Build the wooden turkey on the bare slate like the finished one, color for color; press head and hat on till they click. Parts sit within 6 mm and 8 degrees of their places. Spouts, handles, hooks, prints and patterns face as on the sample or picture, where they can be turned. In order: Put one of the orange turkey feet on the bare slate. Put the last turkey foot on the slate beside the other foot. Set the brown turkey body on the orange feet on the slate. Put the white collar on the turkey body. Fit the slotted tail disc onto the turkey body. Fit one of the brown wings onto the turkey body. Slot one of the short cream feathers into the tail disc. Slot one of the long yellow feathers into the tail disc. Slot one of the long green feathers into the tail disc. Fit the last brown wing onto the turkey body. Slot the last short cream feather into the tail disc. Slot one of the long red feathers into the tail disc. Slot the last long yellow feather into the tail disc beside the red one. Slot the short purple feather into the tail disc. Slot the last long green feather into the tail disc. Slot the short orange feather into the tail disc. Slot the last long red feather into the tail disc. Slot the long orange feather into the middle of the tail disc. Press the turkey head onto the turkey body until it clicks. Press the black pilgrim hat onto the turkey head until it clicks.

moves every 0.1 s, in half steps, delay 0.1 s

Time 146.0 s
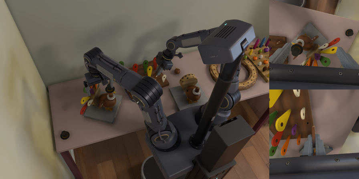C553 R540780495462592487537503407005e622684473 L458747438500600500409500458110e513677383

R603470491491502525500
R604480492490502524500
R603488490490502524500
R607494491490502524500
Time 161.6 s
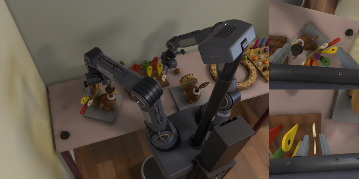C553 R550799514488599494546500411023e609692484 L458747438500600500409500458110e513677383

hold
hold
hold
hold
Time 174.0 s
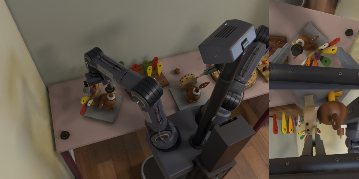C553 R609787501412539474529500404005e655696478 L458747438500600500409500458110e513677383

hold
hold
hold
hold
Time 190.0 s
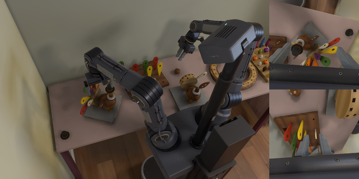C553 R564775521471595487536499407023e629686476 L458747438500600500409500458110e513677383

R420520523511498468500
R424526522509496467500
R431530520508496471500
R450534514507498479500
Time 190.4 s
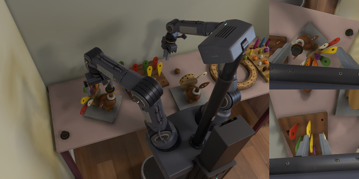C553 R546780527495600494538496408023e607693485 L458747438500600500409500458110e513677383

R472536507505500487500
R489530502
R498522499
R504512499502500501500
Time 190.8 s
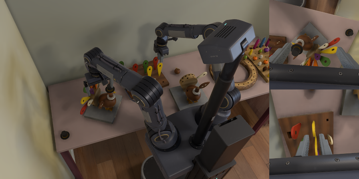C553 R542787528501600495538495408023e599697487 L458747438500600500409500458110e513677383

hold
hold
hold
hold
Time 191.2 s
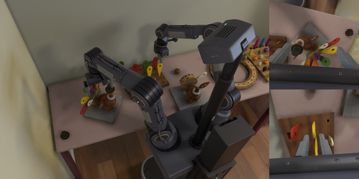C553 R542788528501600496538496408023e599697487 L458747438500600500409500458110e513677383

hold
hold
hold
hold
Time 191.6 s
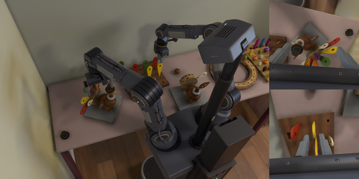C553 R542788528501600496538496408023e599697487 L458747438500600500409500458110e513677383

hold
hold
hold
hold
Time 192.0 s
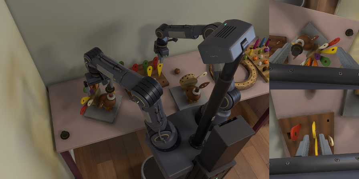C553 R542788528501600496538496408023e599697487 L458747438500600500409500458110e513677383

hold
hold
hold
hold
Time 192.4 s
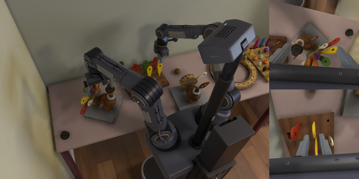C553 R542788528501600496538496408023e599697487 L458747438500600500409500458110e513677383

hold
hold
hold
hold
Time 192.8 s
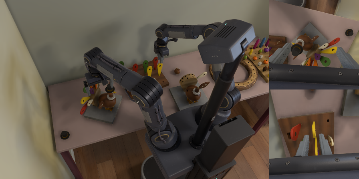C553 R542788528501600496538496408023e599697487 L458747438500600500409500458110e513677383

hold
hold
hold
R503504497502498501500
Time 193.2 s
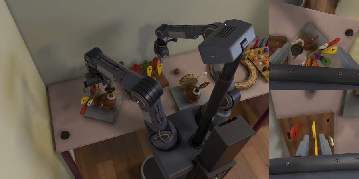C553 R542788528501600496538496408023e599697487 L458747438500600500409500458110e513677383

R506512494504496501500
R505524491506496502500
R505534493506496502500
R504540495
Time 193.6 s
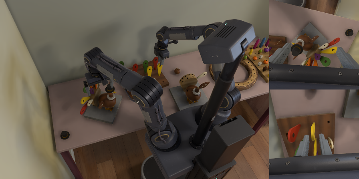C553 R543793527500600500541500409023e599697487 L458747438500600500409500458110e513677383

R503538497
R503528499
R503520499
hold
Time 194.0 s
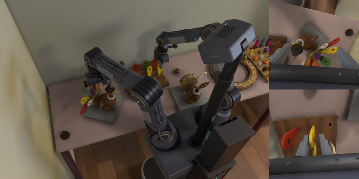C553 R543800527500600500541500409023e598699489 L458747438500600500409500458110e513677383

hold
R501498498500500500476
hold
hold
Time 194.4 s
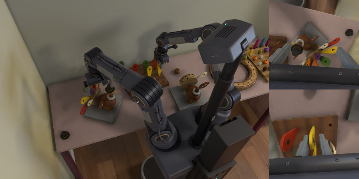C553 R543800527500600500541500409023e597699489 L458747438500600500409500458110e513677383

hold
hold
hold
R503496499
